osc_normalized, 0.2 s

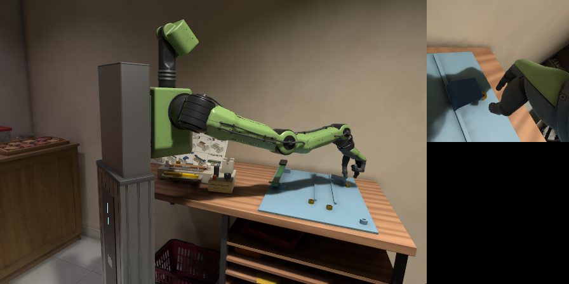R 755 -365 888, -1 0 -100, 92 -39 -1, 19, tips 15 23 124, 15 70 125, 7 44 74, -10 40 66. Base. Camera -402 -867 1235, 60 77 -20, 79 -61 4

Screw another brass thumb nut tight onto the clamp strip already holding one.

[0.000, -0.001, -0.010, 0.000, 0.000, 0.000, 0.60, 0.000, 0.000, 0.000, 0.000, 0.000, 0.000, 0.000, 0.000, 0.000, 0.000, 0.000, 0.000, 0.000, 0.000, 0.000]
